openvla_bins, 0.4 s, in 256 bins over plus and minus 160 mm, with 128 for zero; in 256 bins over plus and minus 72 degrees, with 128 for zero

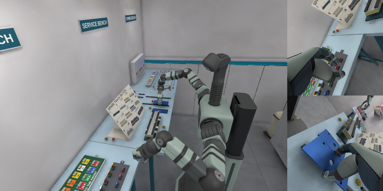R 170 66 1530, 6 88 48, -29 47 -83, 53, tips 13 7 105, 20 72 105, 5 73 105, -9 35 49. L -13 342 817, 6 88 48, 76 27 -59, 24, tips 13 -21 104, 19 -57 105, 5 -57 105, -8 -34 55. Base. Camera 842, -6 -88 -48

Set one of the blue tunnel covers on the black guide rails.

116 123 85 130 152 141 119 128 128 128 128 128 128 128 128 128 128 129 127 128 128 128 128 128 128 76 128 128 128 128 128 128 128 128 128 128 128 128 128 128 128
